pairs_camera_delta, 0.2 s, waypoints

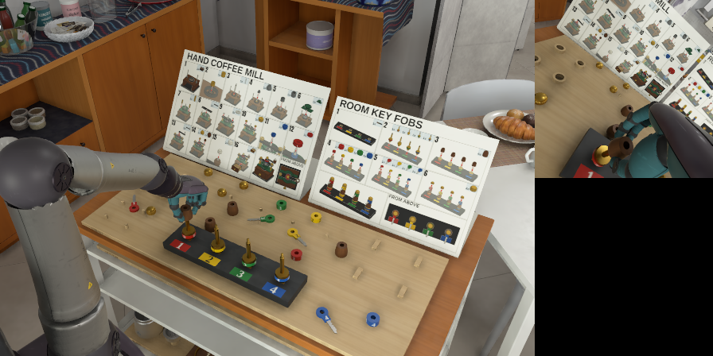R -194 82 1277, 1 78 63, 52 -54 67, 22, tips 15 25 124, 24 63 126, 6 62 125, -10 43 56, -22 42 51. Base. Camera 1783, -1 -79 -61

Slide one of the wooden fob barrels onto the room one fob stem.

position x=+0 y=+8 z=+6 grip=-15 thumb thumb_x=+2 thumb_y=+14 thumb_z=-3 index index_x=-2 index_y=-11 index_z=-4 middle middle_x=+0 middle_y=-4 middle_z=-2 ring ring_x=+0 ring_y=-1 ring_z=+0 little little_x=+1 little_y=-1 little_z=+0 | base forward=+0 left=+0 turn_left=+0.0
